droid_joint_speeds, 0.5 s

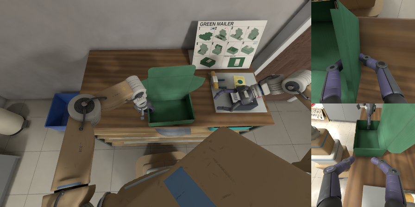R joints 87 68 -88 94 -58 42 129, 391 -277 178, 3 79 -62, 100 -4 0, 40, tips 0 -29 146, 0 28 146. L joints 90 5 -108 69 -66 8 66, 441 92 25, 0 -11 -99, 0 99 -11, 3, tips 0 -5 144, 0 -24 145. Torso joints 490. Base. Camera 129 74 810, 42 -5 -91, -12 -99 0

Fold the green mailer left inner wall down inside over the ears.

[0.00, 0.00, 0.00, 0.00, 0.00, 0.00, 0.01, 0.68, 0.000, 0.000, 0.000, 0.000, 0.000, 0.000, 0.00, 0.00, 0.00, 0.00, 0.00, 0.00, 0.00, 1.00, 0.000, 0.000, 0.000, 0.000, 0.000, 0.000, 0.000, -0.001, -0.257, 0.356]
